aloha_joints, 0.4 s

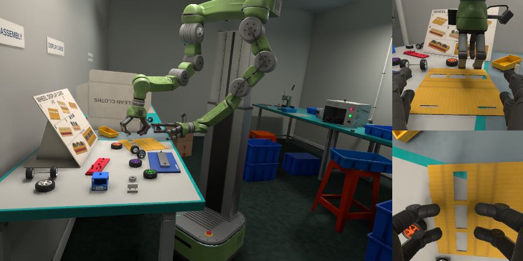R joints -8 -15 59 44 147 99 -5, 505 -149 846, 10 -4 -99, -95 30 -11, 43, tips 18 -29 131, 18 29 131, -18 29 131, -18 -29 131. L joints -74 -31 57 20 48 74 27, 381 -81 863, 95 -29 -8, -29 -96 0, 126, tips 18 74 147, 18 -74 147, -18 -74 147, -18 74 147. Torso joints 815. Base. Camera 1220 815 1159, -76 -61 -22, -64 76 9
[-1.283, -0.543, 0.995, 0.351, 0.834, 1.300, 0.474, 1.00, 0.018, 0.074, 0.147, 0.018, -0.074, 0.147, -0.018, -0.074, 0.147, -0.018, 0.074, 0.147, -0.145, -0.261, 1.025, 0.774, 2.557, 1.733, -0.080, 0.34, 0.018, -0.029, 0.131, 0.018, 0.029, 0.131, -0.018, 0.029, 0.131, -0.018, -0.029, 0.131, 0.815, 0.000, 0.000, 0.000]

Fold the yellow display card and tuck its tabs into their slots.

[-1.257, -0.423, 0.861, 0.303, 0.794, 1.296, 0.539, 1.00, 0.018, 0.074, 0.147, 0.018, -0.074, 0.147, -0.018, -0.074, 0.147, -0.018, 0.074, 0.147, -0.139, -0.242, 1.012, 0.758, 2.567, 1.732, -0.087, 0.34, 0.018, -0.029, 0.131, 0.018, 0.030, 0.131, -0.018, 0.030, 0.131, -0.018, -0.030, 0.131, 0.815, 0.000, 0.000, 0.000]
